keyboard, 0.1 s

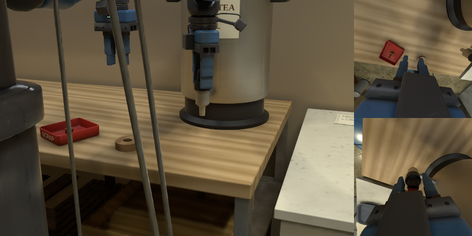R 59 211 982, 0 100 0, -25 0 97, 49. L -150 168 1037, 0 100 0, 93 0 -37, 28. Base. Camera 357, 0 30 96, 100 1 0

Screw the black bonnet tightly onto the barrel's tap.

R> x40
